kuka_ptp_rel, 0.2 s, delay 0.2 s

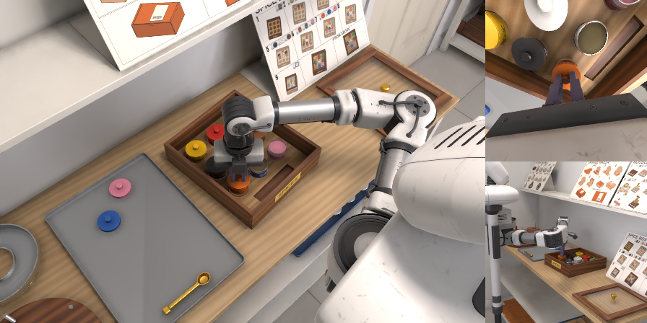R joints 76 97 -81 127 -79 92 -83, 610 -75 70, 0 1 -100, -71 -71 -1, 14. Torso joints 561. Base. Camera 206 351 967, 39 -42 -82, -73 -68 1

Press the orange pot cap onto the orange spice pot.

PTP_REL {A1 0.01, A2 -0.30, A3 -0.65, A4 0.17, A5 -0.64, A6 -0.35, A7 0.05}
GRIP(27.5)
